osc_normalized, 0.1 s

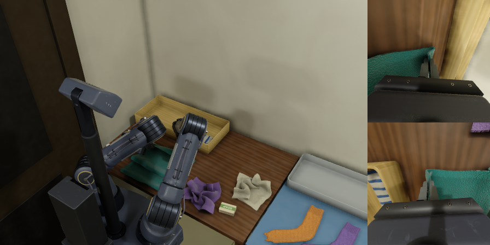R 519 8 36, 18 0 -98, -98 0 -18, 4. L 489 219 29, 71 0 -70, 70 0 71, 3. Base. Camera -607 -828 1376, 62 47 -63, 57 -82 -5

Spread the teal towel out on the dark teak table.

[0.000, 0.000, 0.000, 0.000, 0.000, 0.000, 0.97, -0.010, -0.001, -0.007, 0.000, -0.023, 0.000, 0.68, 0.000, 0.000, 0.000]
